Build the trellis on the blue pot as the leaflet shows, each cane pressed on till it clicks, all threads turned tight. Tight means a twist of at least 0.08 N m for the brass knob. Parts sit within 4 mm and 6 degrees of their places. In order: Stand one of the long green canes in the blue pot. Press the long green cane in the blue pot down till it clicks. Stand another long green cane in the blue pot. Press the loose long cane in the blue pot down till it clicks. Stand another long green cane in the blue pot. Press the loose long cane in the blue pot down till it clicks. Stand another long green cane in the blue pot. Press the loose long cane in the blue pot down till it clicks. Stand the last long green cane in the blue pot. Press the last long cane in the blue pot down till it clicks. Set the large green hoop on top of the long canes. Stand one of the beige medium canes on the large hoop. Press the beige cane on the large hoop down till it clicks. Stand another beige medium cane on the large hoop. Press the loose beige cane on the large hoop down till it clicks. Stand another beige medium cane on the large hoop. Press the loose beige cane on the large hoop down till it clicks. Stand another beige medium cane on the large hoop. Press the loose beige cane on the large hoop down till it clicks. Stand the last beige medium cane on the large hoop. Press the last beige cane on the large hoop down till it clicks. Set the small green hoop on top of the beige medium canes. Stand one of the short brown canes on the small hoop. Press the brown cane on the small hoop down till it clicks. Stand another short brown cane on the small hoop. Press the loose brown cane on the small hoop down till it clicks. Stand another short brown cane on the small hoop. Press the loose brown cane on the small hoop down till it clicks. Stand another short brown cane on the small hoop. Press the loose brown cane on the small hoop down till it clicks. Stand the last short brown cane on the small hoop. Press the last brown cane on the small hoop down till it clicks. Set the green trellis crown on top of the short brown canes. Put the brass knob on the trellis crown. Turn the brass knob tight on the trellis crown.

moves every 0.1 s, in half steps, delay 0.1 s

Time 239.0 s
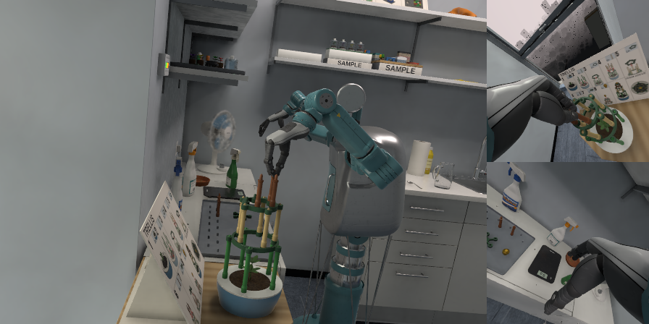C512 R543569749500600500400500508096t515488623i521606624m504606625e597563799 L527561510497600498584503555001t515463625i522448626m504446626e607556535

L500508500
L499514498t500494499m500503499
L499520498
L497524500
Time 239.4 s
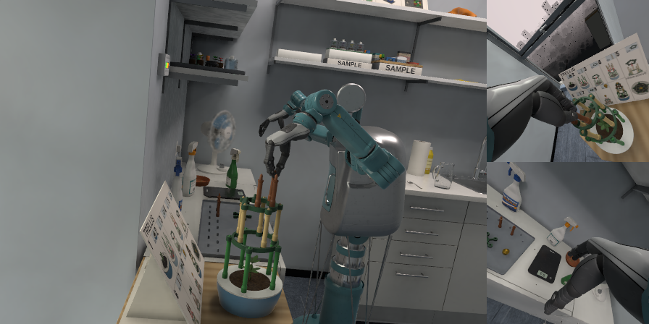C512 R543569749500600500400500508096t515488623i521606624m504606625e597562799 L527562510496600498583505555000t515462625i521451625m504445626e608555534

L496528498
L495532496t501494498i500503499
L496534495
L496536495
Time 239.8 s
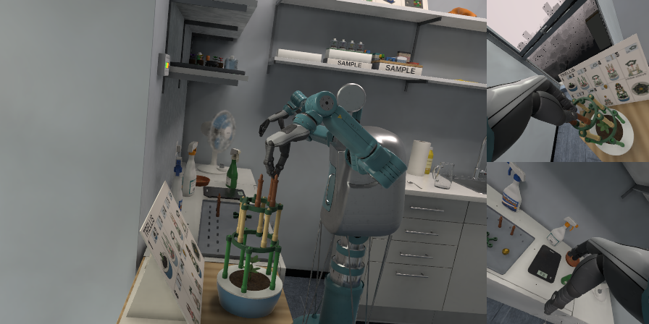C512 R544569749500600500400500508096t515488623i521606624m504606625e597562799 L527562510495600498584506555000t515461625i521451625m503445626e609555534

L496530495
L496520495
L498512497
L500506497
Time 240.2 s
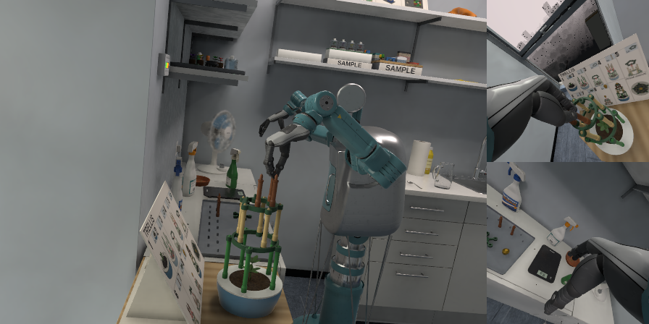C512 R543569749500600500400500508096t515488623i521606624m504606625e597563799 L527562510496600498584505555000t515462624i521451625m503445626e609555534

L500504497
L500504497
hold
hold
L500502500t500497499i500501499m500502499
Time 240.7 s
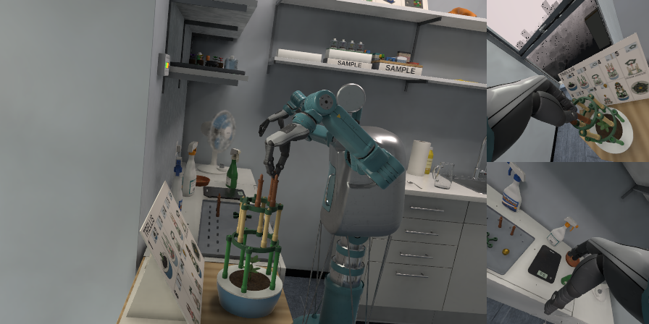C512 R543569749500600500400500508096t515488623i521606624m504606625e597563799 L527562510497600498584504555000t515462625i521451625m503445626e608556534

Lt500499500i500499500m500501500
L499500498t500501500m500499500
Lt500502500i500497501m500498500
L500500500t500502500i500496501m500497500
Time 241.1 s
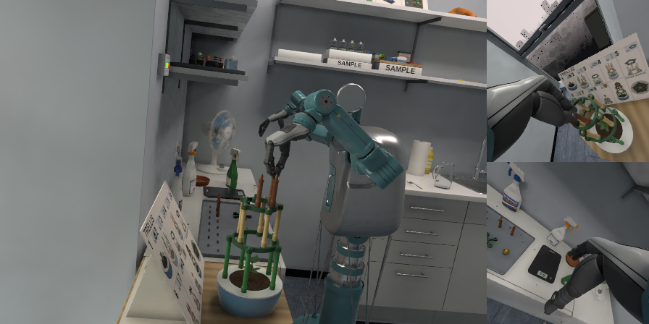C512 R543569749500600500400500508096t515488623i521606624m504606625e597562799 L527562510497600498584503555000t515464625i521452625m503445626e607556535

L500498500t500503500i500493502m500496500
Lt501509500i501483501m500492500
L500496500t501510499i501477500m501492499
L500494500t500505500i500479499
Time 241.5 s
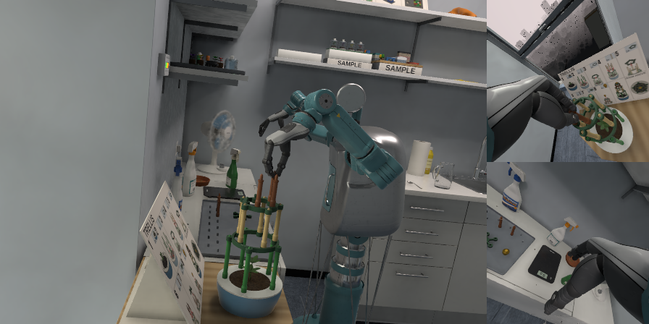C512 R543569749500600500400500508096t515488623i521606624m504606625e597562799 L527561510497600498584503555018t515471625i522439626m503437626e607556535

L498490501i500495499m501498500
L497474510t500498500i500503500
L495464526500502500500i500506500
L485486558500506500500
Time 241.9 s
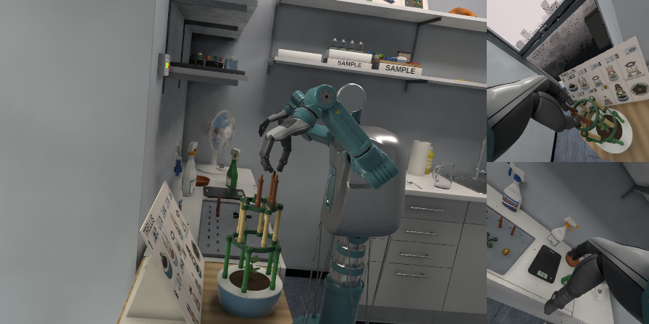C512 R543569749500600500400500508096t515488623i521606624m504606625e597562799 L527557512497600498584503555023t515472625i522433625m504435626e604556535

L479518587500510500500
L477538601500512500500
L476544602500514500500
L476546602502514499500
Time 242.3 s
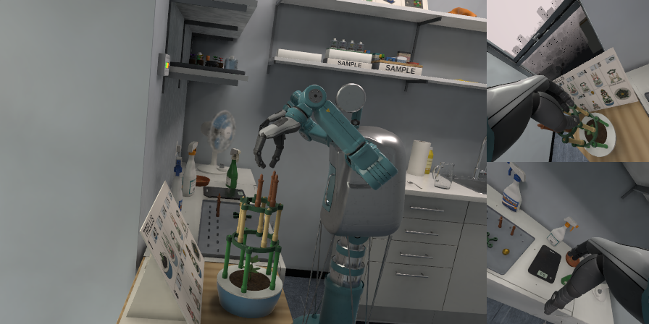C512 R543569749500600500400500508096t515488623i521606624m504606625e597562799 L522562532497600498588504547021t515471624i521435625m504435626e603557535

L476546602502516499500
L476546602502516499500
L476544602502518499500
L476544602501518502500
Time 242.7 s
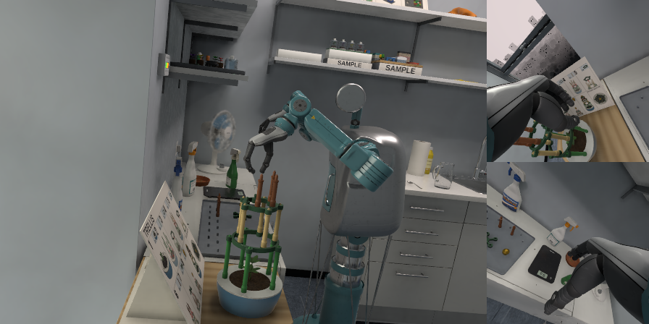C512 R543569749500600500400500508096t515488623i521606624m504606625e597562799 L517572554497600499593503537021t515471624i521435625m504435626e598560536

L476546602501520502500
L476546602502520499500e450522517
L476544602502520499500
L476542602500520500500
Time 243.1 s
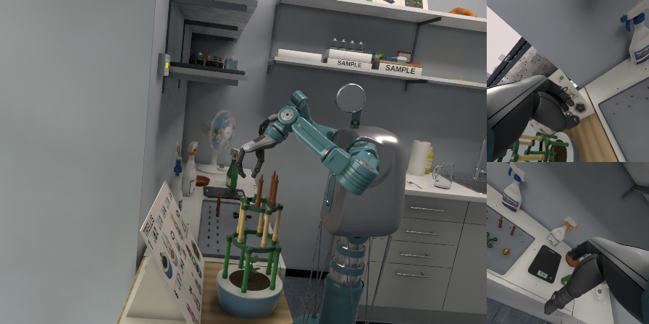C512 R543569749500600500400500508096t515488623i521606624m504606625e597563799 L512580573497600499597503525021t515471624i521435625m504435626e591563538

L476544602500520500500
L476546602500520500500
L476546602501520502500
L476544602501522502500
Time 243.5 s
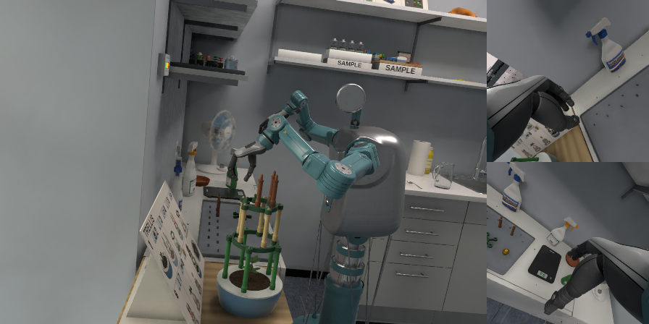C512 R543569749500600500400500508096t515488623i521606624m504606625e597563799 L506591598497600500600503508021t515471624i521435625m504435626e575572547

L477544601500522500500
L477546601500520500500
L476544602500518500500e450526557
L476544602501518502500
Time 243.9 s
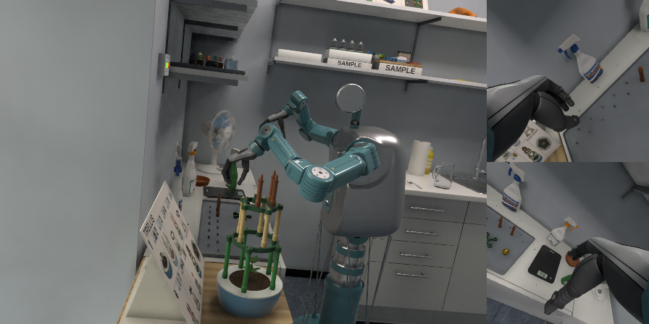C512 R543569749500600500400500508096t515488623i521606624m504606625e597563799 L501601620497600500600503493021t515471624i521435625m504435626e563579559

L474544601501518502500
L476546602500518500500
L476544602500516500500
L476544602501516502500
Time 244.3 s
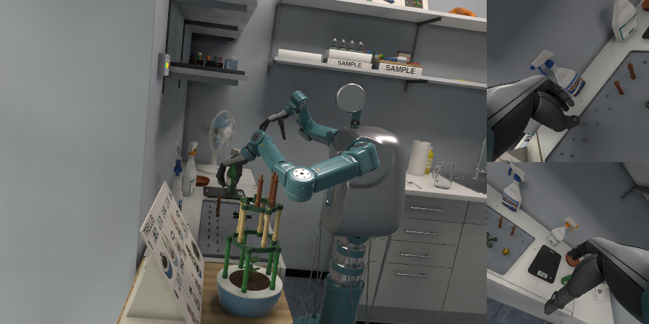C512 R543569749500600500400500508096t515488623i521606624m504606625e597563799 L496610641497600500598503481021t515471624i521435625m504435626e554584574

L476544599501514502500
L478542598501512502500e476512575
L479540593500510500500
L481532576500508500500
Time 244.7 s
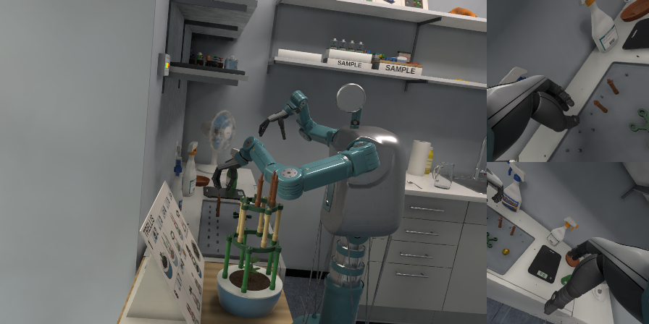C512 R543569749500600500400500508096t515488623i521606624m504606625e597563799 L491618660497600501596503472021t515471624i521435625m504435626e550587587

L486524555501506502500
L494512529
L499504508
hold
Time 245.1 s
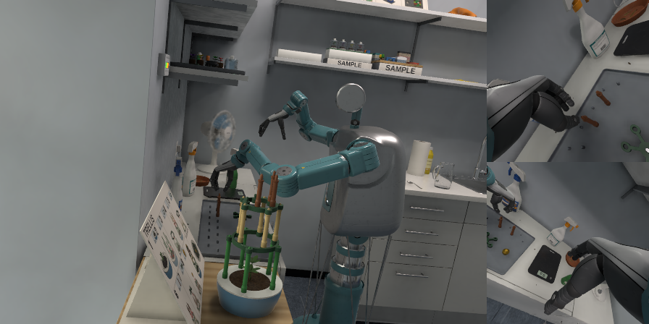C512 R543569749500600500400500508096t515488623i521606624m504606625e597562799 L489622670497600501595503469021t515471624i521435625m504435626e547589598

hold
L497532500
L497562500
L500574500
L500564500
